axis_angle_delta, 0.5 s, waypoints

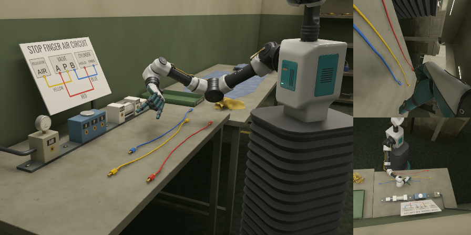R 544 -323 115, 66 37 -66, -51 86 -2, 72, tips 15 -12 123, 16 106 124, 6 44 75, -10 40 67, -21 39 59. Base. Camera 945 999 557, -36 -88 -31, -93 37 3

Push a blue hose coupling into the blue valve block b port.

position: 0.1 0.0 0.0; rotation: 0.40 -0.86 -0.32 0.1; gripper: 7.2; thumb: 0.0 0.0 0.0; index: 0.0 0.0 0.0; middle: 0.0 0.0 0.0; ring: 0.0 0.0 0.0; little: -0.1 0.0 0.1
base: 0.7 -4.7 12.6
